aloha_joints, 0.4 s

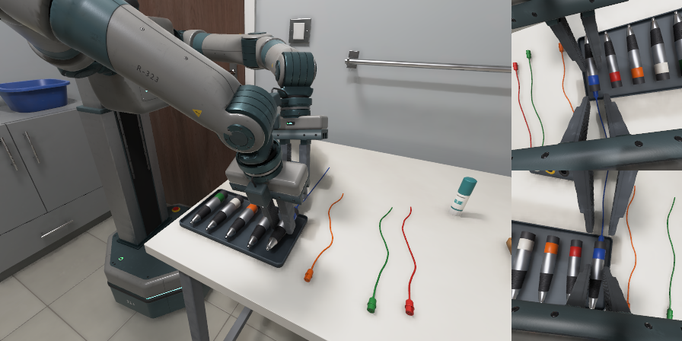R joints -64 137 33 81 143 -44 -79, 701 -355 40, 14 36 -92, 99 -13 10, 23. L joints 91 -17 -96 44 -85 68 -38, 704 -272 68, 15 -28 -95, -97 13 -19, 27. Torso joints 619. Camera 796 -748 377, -32 82 -47, 93 37 1
[1.584, -0.304, -1.672, 0.763, -1.483, 1.183, -0.670, 0.21, -1.122, 2.392, 0.576, 1.418, 2.490, -0.772, -1.379, 0.18, 0.619]

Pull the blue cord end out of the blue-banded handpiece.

[1.533, -0.344, -1.681, 0.666, -1.489, 1.156, -0.721, 0.21, -1.121, 2.391, 0.576, 1.418, 2.490, -0.772, -1.379, 0.00, 0.619]
